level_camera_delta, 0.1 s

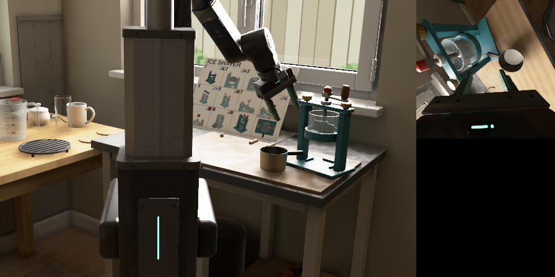R 238 310 1453, 43 87 25, -81 50 -32, 61. Base. Camera 505, 1 27 96, 100 -3 0

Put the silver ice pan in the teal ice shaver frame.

R489531500478478511540 B500500500
